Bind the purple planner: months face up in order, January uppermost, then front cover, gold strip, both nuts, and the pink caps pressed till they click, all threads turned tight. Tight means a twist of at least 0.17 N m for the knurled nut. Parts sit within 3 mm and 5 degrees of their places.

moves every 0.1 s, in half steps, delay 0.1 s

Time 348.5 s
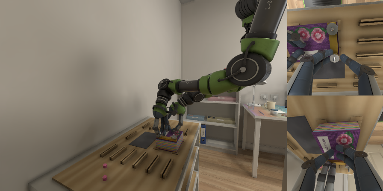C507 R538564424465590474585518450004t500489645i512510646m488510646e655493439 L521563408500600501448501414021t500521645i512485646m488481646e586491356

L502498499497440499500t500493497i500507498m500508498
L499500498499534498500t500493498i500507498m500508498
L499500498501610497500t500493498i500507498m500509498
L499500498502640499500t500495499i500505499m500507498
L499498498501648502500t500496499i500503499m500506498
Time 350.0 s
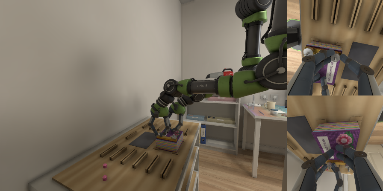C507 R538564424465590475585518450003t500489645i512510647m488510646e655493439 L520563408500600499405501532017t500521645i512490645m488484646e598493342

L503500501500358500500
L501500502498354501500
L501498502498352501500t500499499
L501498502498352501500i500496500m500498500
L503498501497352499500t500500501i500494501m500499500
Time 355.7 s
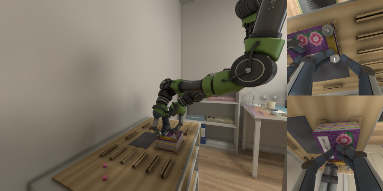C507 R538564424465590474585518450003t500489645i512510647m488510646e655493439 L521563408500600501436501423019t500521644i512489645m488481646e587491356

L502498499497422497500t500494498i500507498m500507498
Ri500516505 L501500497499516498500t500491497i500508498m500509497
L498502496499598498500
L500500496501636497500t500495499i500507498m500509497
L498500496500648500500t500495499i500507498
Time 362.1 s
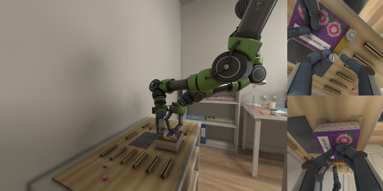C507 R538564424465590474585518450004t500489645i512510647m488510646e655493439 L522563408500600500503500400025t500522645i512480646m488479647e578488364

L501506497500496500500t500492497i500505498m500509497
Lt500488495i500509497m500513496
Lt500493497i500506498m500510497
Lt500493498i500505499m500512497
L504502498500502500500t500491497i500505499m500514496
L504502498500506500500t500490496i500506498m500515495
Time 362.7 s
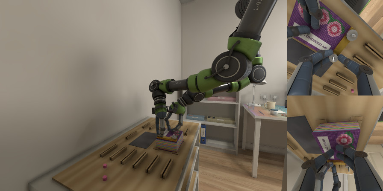C507 R538564424465590474585518450004t500489645i512510647m488510646e655493439 L521563408500600500505500400015t500515643i512486644m488480646e578488364

L504502498500512500500t500490496i500507498m500516495
L503502497500534500500i500506498
L503502497500562500500
Ri500515506 L503502497500582500500
L501502497500592500500
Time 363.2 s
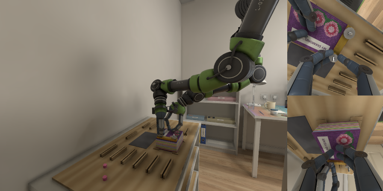C507 R538564424465590474585518450004t500489645i512510647m488510646e655493439 L521563408500600500488500401013t500514643i512488644m488481646e580489362

L501502497500594500500
L504502498500592500500t500491497i500503499m500513496
L504502498498566501500t500497499i500501500m500505499
L504502498498530501500t500500499i500499500m500499500
Ri500516505 L503502501500468500500t500502500i500497500m500497500
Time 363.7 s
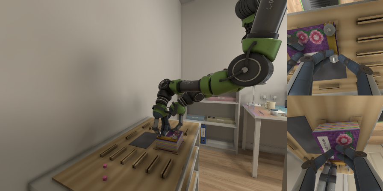C507 R538564424465590474585518450003t500489645i512510647m488510646e655493439 L521563407500600500431500428013t500515643i512489644m488481646e587491355

L503502503500414500500t500499500i500499500m500500499
Ri500517505 L502500504500374500500t500505502i500495502m500501500
L501500502500366500500t500501501i500498502m500504499
L500498500497400499500t500495499i500503500m500508498
Lt500487495i500509497m500512496
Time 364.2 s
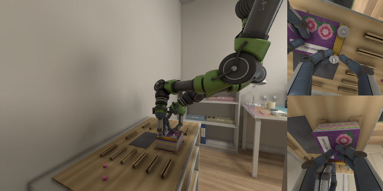C507 R538564424465590474585518450003t500489645i512510647m488510646e655493439 L522564408500600501481501402020t500519644i512485645m488480646e581489361

L501498497499486498500t500487495i500510496m500513496
L501498497500506500500t500489496i500509497m500515495
L499498498500534500500i500505499m500517495
L499498498500562500500i500502500m500518494
L499498498500584500500t500490496i500502500
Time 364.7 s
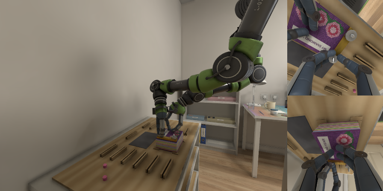C507 R538564424465590474585518450004t500489645i512510647m488510646e655493439 L522564408500600500498500400010t500513643i512493643m488480646e579488363

L499500498500592500500
L499500498500592500500t500488495
L500500500501590502500t500491497m500514496
L500498500501564502500t500496499i500501500m500505499
L503498501501530502500t500501500i500499500m500499500
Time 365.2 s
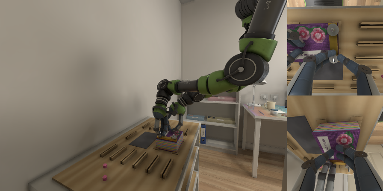C507 R538564424465590475585518450004t500489645i512510646m488510646e655493439 L521564407501600500438500421009t500514643i512494644m488481646e586491356

L503500501500468500500t500501500i500497500m500497500
L503500503500412500500t500499499i500499500m500500499
L502500504500374500500t500499499i500499500m500499500
L503500501500364500500t500503501i500493503m500504500
L501498502497400499500t500498500i500497502m500505499
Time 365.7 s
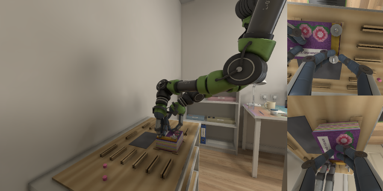C507 R538564424465590475585518450004t500489645i512510646m488510646e655493439 L522564407500600501461501408014t500516644i512493644m488479647e583490359

L500498500497446499500t500492498i500503500m500510497
L501498497499484498500t500485494i500511496m500514495
Ri500515505 L501500497500506500500t500489496i500508497m500512496
L501498497500534500500t500489495i500507496m500513495
L499498498500562500500i500507497m500514495
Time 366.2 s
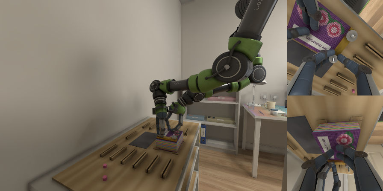C507 R538564424465590474585518450004t500489645i512510647m488510646e655493439 L522564408500600500502500400011t500514643i512492645m488480647e578488363

L499498498500558500500t500490496
L499498498t500493498i500504499m500511497
L499498498500512500500
Li500503499
hold
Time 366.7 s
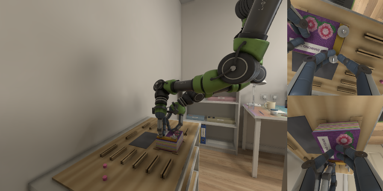C507 R538564424465590474585518450004t500489645i512510646m488510646e655493439 L522564407500600500472500404011t500514644i512493645m488480647e582489361

hold
Ri500515506 Lt500494498i500503500
Li500502500m500510497
hold
Lt500495498
Li500501499m500509497
L500500500500504500500t500496499
Ri500516505 L500500500500530500500
L500500500500558500500
L499500498500558500500m500508498
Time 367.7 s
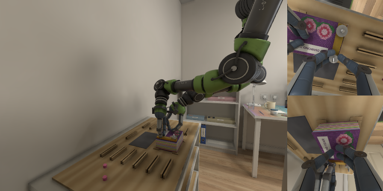C507 R538564424465590474585518450003t500489645i512510647m488510646e655493439 L522564407501600500464500407012t500515644i512492645m488480647e582490361

hold
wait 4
Li500500501m500507498
hold
hold
Lt500498499m500504499
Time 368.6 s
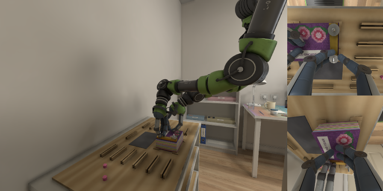C507 R538564424465590474585518450003t500489645i512510647m488510646e655493439 L521564407501600500445500416013t500516645i512492646m488480647e585491358

Lt500499500i500500499m500501500
Lt500501500i500499499m500499500
Lt500503500i500497500m500497500
Lt500504500i500496500m500496500
Lt500506500i500491500m500495499
Li500490501m500498500
Li500491501m500502500
L500498500t500501501m500503500
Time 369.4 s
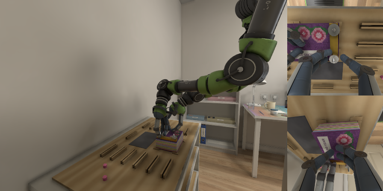C507 R538564424465590474585518450003t500489645i512510647m488510646e655493439 L521564407501600500445500416026t500522645i512483646m488475647e585491358

Ri500517505 L500494500t500501501
hold
L502496499i500499500
hold
hold
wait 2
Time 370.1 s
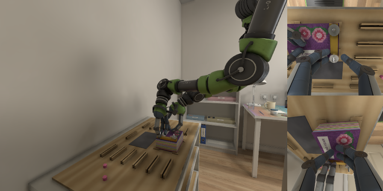C507 R538564424465590474585518450003t500489645i512510646m488510646e655493439 L522563407501600500445500416028t500523646i512478646m488478647e585491357

hold
Ri500516505
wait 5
L495498504501500502500m500501500
L493498508
L493498508
Ri500516506 L495498504500494500500
L500498500500466500500
L502500499500432500500t500497500i500503500m500502500
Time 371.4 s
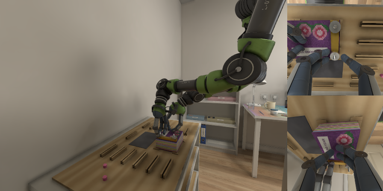C507 R538564424465590474585518450004t500489645i512510646m488510646e655493439 L520563408500600500447500415028t500523646i512478646m488478647e584490358

L503504501500408500500t500495498m500504499
L501506502500404500500t500497500i500502500m500502500
L500504500500430500500t500495498i500503499m500504499
Lt500491497i500506498m500507498
L502500499t500487495i500510497m500510497
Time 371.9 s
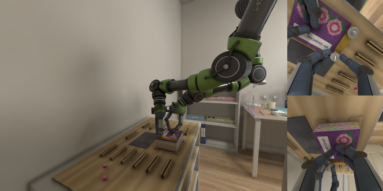C507 R538564424465590474585518450003t500489645i512510647m488510646e655493439 L520564409499600501502501400020t500519645i512482646m488482646e578488364

L503498501499502498500t500486495i500510497m500510497
L501498502499506498500t500486494i500509497m500510496
L501498502500514500500t500486494i500509497m500511496
L501498502500538500500
L501498502501564502500
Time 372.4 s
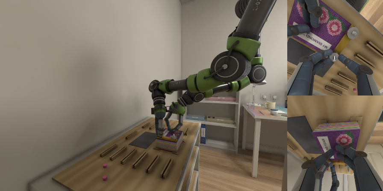C507 R538564424465590475585518450003t500489645i512510647m488510646e655493439 L520564408500600500500500400014t500516644i512485645m488485645e577488365

L500498500500584500500
Ri500517505 L500498500500592500500
L500498500500596500500
L500498500501590502500t500489496i500506498m500507498
L502498499501564502500t500496499i500502499m500503499
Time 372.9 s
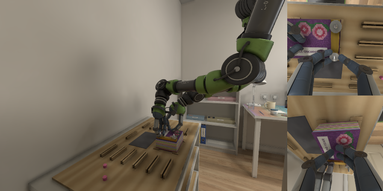C507 R538564424465590474585518450003t500489645i512510646m488510646e655493439 L520564408501600500442501418014t500516644i512485645m488485645e584490359

L502498499501526502500t500501500i500499500m500499500
L503498501500464500500t500502500i500498500m500498500
L503500501500408500500t500500499i500501500m500501500
L503500501500372500500i500501500
L503500501497366499500t500503501i500497501m500502501
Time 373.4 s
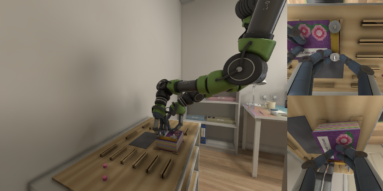C507 R538564424465590475585518450003t500489645i512510646m488510646e655493439 L520564408500600501453501412019t500519644i512484645m488484646e585490358

L503498501497404499500t500497500i500501500m500502499
Lt500490497i500506498m500508497
L501498497500490500500t500487495i500509497m500509496
L499498498500510500500t500494498i500504499m500506498
L499498498500538500500t500493498m500509497
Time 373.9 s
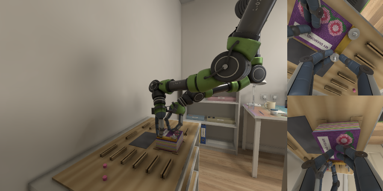C507 R538564424465590474585518450004t500489645i512510646m488510646e655493439 L521564409500600501502501400016t500518644i512487645m488483646e577488364

Ri500516506 L500498500500564500500t500492497i500504499m500511496
L500498500500584500500m500509496
L499498498500590500500t500491497i500506498m500509497
L499498498499592503500t500490497i500506498
L499498498499588503500t500493498i500504499m500506498
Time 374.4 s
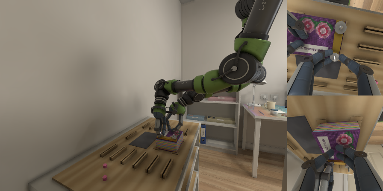C507 R538564424465590474585518450003t500489645i512510647m488510646e655493439 L520564408501600501454501411014t500517644i512486645m488485646e582490360

L500498500499562503500t500498499i500501499m500502499
L500498500500524500500t500501500i500499500m500499500
L500500500500460500500t500503500i500498500m500498500
L503500501502406499500t500500499i500501500m500501500
L503500501500370500500t500499500i500501500
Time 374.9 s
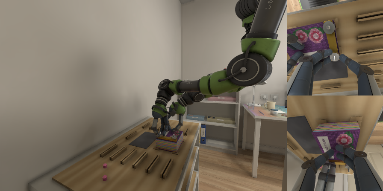C507 R538564424465590475585518450003t500489645i512510647m488510646e655493439 L520564408500600500437500422019t500519644i512485645m488483646e586491356

L503498501500366500500t500503501i500497501m500503500
L502498499497404499500t500497500i500501500m500503499
Ri500517505 Lt500490497i500506498m500507497
L501498497499490498500t500487495i500510497m500509496
L501500497500510500500t500494498i500504499m500506498
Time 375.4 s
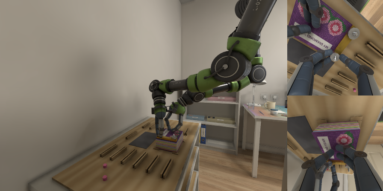C507 R538564424465590474585518450003t500489645i512510647m488510646e655493439 L521564409500600500503500400016t500518644i512486645m488483646e577488364

L500500500500538500500t500494498i500504499m500507498
L500498500500562500500t500494498i500505498
L500498500500556500500t500492498i500507498m500508498
Lt500491497
hold
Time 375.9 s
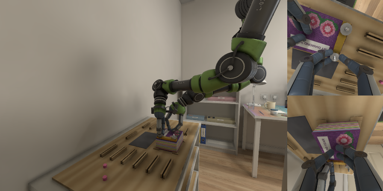C507 R538564424465590474585518450003t500489645i512510646m488510646e655493439 L520564409500600501474501404015t500518644i512487645m488485646e580489362

hold
Lm500508497
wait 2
L500500500500534500500
L499500498500562500500
L499500498500560500500
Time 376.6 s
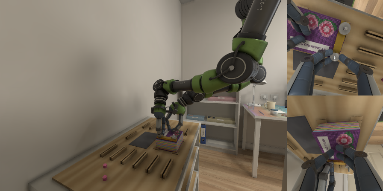C507 R538564424465590474585518450003t500489645i512510646m488510646e655493439 L520564409500600501468501405014t500518644i512487646m488486646e581489361

hold
Li500508497
Lt500492497i500507497
hold
L502498499t500491497
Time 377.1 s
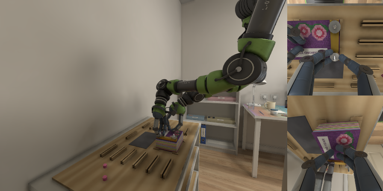C507 R538564424465590474585518450004t500489645i512510646m488510646e655493439 L520564408500600501445501417014t500517644i512487645m488486646e584490358

Lt500489496i500509497m500510497
Lt500492497i500507497m500508497
hold
Li500507498
hold
hold
Ri500517506
hold
hold
L501498497
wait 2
Lt500494498i500505498m500506498
L502498499500494500500t500498499i500502499m500502499
L502498499500464500500t500501500i500499500m500499500
L502498499500432500500
L502500499500408500500t500501500i500499500
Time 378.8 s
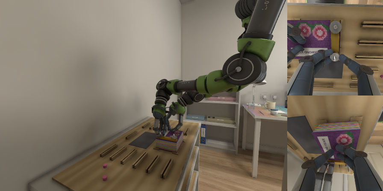C507 R538564424465590474585518450004t500489645i512510647m488510646e655493439 L520563408500600501450501414016t500518644i512486646m488484646e584490359

L501500502498404501500
L500500500497432499500t500495499i500503499m500505498
Lt500490497i500508498m500509497
L499500498499494498500t500489496i500509497m500510496
L499498498500510500500m500511496
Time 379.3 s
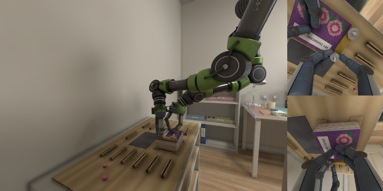C507 R538564424465590474585518450004t500489645i512510647m488510646e655493439 L521564409500600500503500400016t500518644i512486646m488483646e577488364

L499498498500538500500t500492497m500510497
L499498498501564502500t500491497
L499500498501584502500t500490496i500509496m500512496
Ri500516505 L499498498501590502500t500492497i500507497m500509497
L499498498500592500500
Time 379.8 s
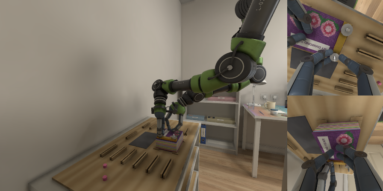C507 R538564424465590474585518450004t500489645i512510647m488510646e655493439 L521564408500600500473500404015t500517644i512487646m488484646e581489362

L499498498500588500500t500494498i500505498m500507498
L499498498500562500500t500498499i500502499m500503499
L499498498501524502500t500501500i500499500m500499500
L500500500501460502500t500502500i500498500m500498500
L503500501500406500500t500500499i500501500m500500499
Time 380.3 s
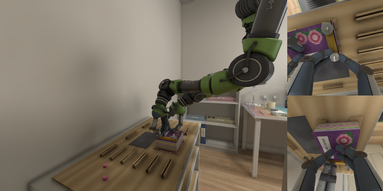C507 R538564424465590474585518450003t500489645i512510647m488510646e655493439 L520563408500600500427500431017t500518644i512485646m488483647e587491355

L503500501500370500500t500499500m500501500
L503500501499366498500t500499502i500501501m500504500
L502498499497406499500t500500501i500501500m500502500
L500498500t500493498i500505498m500506498
L502498499499488498500t500486494i500511496m500511496
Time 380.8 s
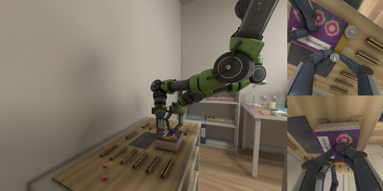C507 R538564424465590474585518450004t500489645i512510647m488510646e655493439 L521564408499600501497501400019t500520645i512485647m488483647e578488364

L501500497500508500500t500489495i500509496m500510496
L499500498500536500500t500488495i500510496m500513495
L499498498500564500500m500512496
L499498498500584500500t500488495i500511496
L499498498500592500500
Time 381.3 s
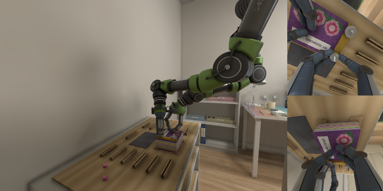C507 R538564424465590474585518450004t500489645i512510647m488510646e655493439 L521564408500600501486500401015t500517644i512486646m488484646e579488363

L499498498500594500500
L499498498501588502500t500491497i500508497m500509497
L500498500501560502500t500497499i500503499m500503499
Ri500516505 L500498500499522503500t500501500i500499500m500499500
L500498500500460500500t500502500i500498500m500498500
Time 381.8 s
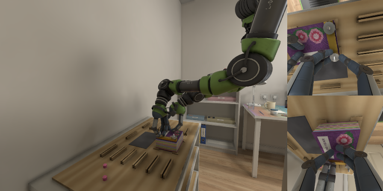C507 R538564424465590474585518450003t500489645i512510647m488510646e655493439 L520564408500600501430501429015t500517644i512486646m488484646e587491355

L501500502500408500500t500500499i500500499m500500499
L501500502500372500500t500499500m500501500
L503500501499368498500t500503501i500501501m500504500
L502498499499404498500t500498500i500502500m500503499
Lt500490497i500507498m500507497
